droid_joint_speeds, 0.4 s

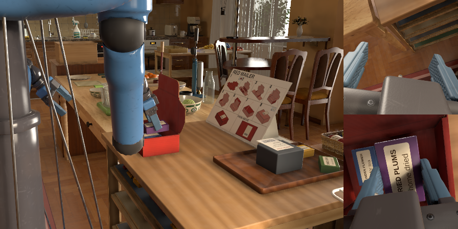R joints -25 17 107 -22 -109 60, 535 -106 885, 36 -21 -91, -69 -72 -11, 57. L joints 31 4 127 45 -112 -83, 456 261 941, 48 -46 -74, -87 -32 -37, 94. Torso joints 607. Base. Camera -741 -697 1310, 89 36 -27, 38 -93 1

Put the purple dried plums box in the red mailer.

[0.04, 0.01, -0.40, 0.08, 0.14, 0.07, 0.49, 0.00, -0.01, 0.01, 0.00, 0.00, 0.00, 0.00, 0.000, 0.000, 0.000, 0.000]
